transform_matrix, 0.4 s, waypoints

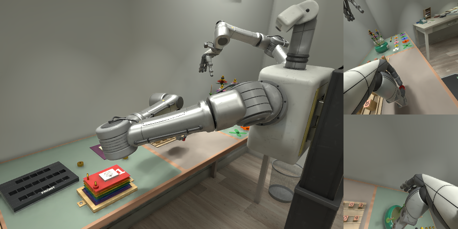R 602 -305 318, 0 0 -100, 87 -49 0, 104, tips 9 -10 133, 25 112 135, 7 113 135, -11 113 131. L 452 51 66, -24 -4 -97, -16 99 -1, 2, tips 17 -37 123, 19 -64 124, 7 -47 74, -11 -44 66. Base. Camera -161 834 569, 62 -70 -36, -73 -68 5
right matrix: 0.486 0.874 0.005 0.602 0.874 -0.486 0.002 -0.305 0.004 0.003 -1.000 0.318; gripper: 0.104; thumb: 0.009 -0.010 0.133; index: 0.025 0.112 0.135; middle: 0.007 0.113 0.135; ring: -0.011 0.113 0.131
left matrix: -0.959 -0.157 -0.236 0.452 -0.152 0.988 -0.043 0.051 0.240 -0.005 -0.971 0.066; gripper: 0.002; thumb: 0.017 -0.037 0.123; index: 0.019 -0.064 0.124; middle: 0.007 -0.047 0.074; ring: -0.011 -0.044 0.066
base: 0.000 0.000 0.000

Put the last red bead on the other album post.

right matrix: 0.486 0.874 0.005 0.602 0.874 -0.486 0.000 -0.304 0.002 0.004 -1.000 0.318
left matrix: -0.936 -0.262 -0.234 0.461 -0.255 0.965 -0.062 0.203 0.242 0.002 -0.970 0.080; gripper: 0.000; thumb: 0.017 -0.042 0.121; index: 0.020 -0.060 0.122
